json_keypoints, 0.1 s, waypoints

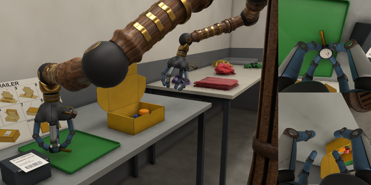R 543 -301 945, 17 26 -95, -5 97 26, 84, tips 0 -52 179, 52 0 179, 0 52 179, -52 0 179. L 621 479 837, 1 1 -100, -78 63 0, 39, tips 0 31 178, 26 0 178, 0 -27 178, -33 -1 178. Base. Camera -190 1010 1255, 58 -78 -23, -80 -60 -2
{"right": {"points": [522.7, -332.6, 1058.7, 545.2, -351.4, 931.3, 540.3, -251.3, 957.9], "thumb": [0.0, -51.7, 179.3], "index": [51.6, 0.0, 178.8], "middle": [0.1, 51.5, 178.9], "ring": [-51.6, 0.0, 178.9]}, "left": {"points": [619.8, 477.8, 957.2, 597.7, 497.2, 837.2, 643.8, 459.8, 837.3], "thumb": [0.0, 31.4, 178.1], "index": [26.2, 0.4, 178.1], "middle": [-0.2, -27.5, 177.9], "ring": [-33.2, -0.6, 178.4]}, "base": [0.0, 0.0, 0.000]}

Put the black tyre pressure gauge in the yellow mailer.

{"right": {"points": [522.3, -332.9, 1058.4, 544.7, -352.6, 931.1, 539.9, -252.1, 957.1], "thumb": [0.0, -51.7, 179.4], "index": [52.2, 0.1, 179.2], "middle": [0.1, 51.4, 179.2], "ring": [-52.1, 0.1, 179.2]}, "left": {"points": [606.0, 414.9, 999.4, 589.0, 429.4, 879.4, 623.9, 401.1, 879.5], "thumb": [0.0, 17.4, 171.6], "index": [5.5, -0.5, 167.1], "middle": [-0.2, -7.5, 167.9], "ring": [-11.7, -0.2, 168.0]}, "base": [-0.3, -0.4, 0.000]}
